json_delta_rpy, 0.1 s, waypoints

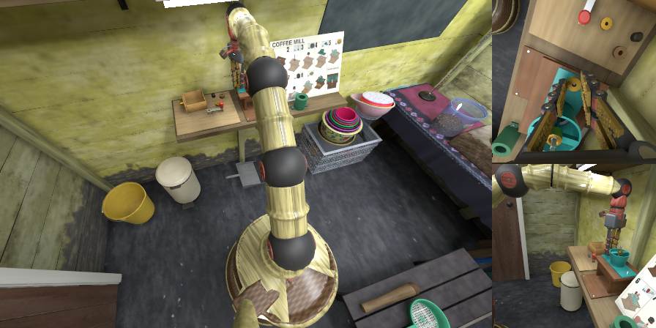R 752 -297 922, 0 0 -100, 99 16 0, 24. Base. Camera 36 150 1484, 44 -30 -84, -56 -83 0

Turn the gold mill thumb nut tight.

{"arm": {"position": {"x": 0.7, "y": -1.1, "z": 1.0}, "rotation": {"roll": 0.3, "pitch": -0.6, "yaw": -27.5}, "grip": 0.12}, "base": {"forward": -0.9, "left": 0.0, "turn_left": 0.0}}
